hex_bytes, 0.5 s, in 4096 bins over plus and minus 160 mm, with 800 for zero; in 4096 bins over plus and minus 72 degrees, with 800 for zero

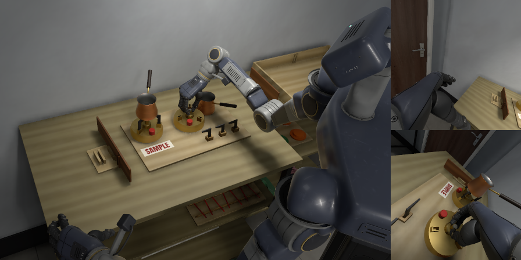R 58 977 1206, 0 100 0, -86 0 -51, 7, tips 14 36 124, 24 59 125, 6 58 125, -10 40 62, -21 40 56. L -188 783 525, -4 62 78, 97 20 -11, 96, tips 15 12 123, 21 -106 124, 4 -106 125, -13 -107 122, -28 -104 102. Base. Camera 1052, 5 67 74, 100 -8 0

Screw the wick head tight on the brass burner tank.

81B7FE81A80580DE8EFFF80C82F7ED7F87EB7EC7FF7DE7F98018057DC7F78117D07FB7FD7FF800800800000800800800800800800800800800800800800800800800800800800
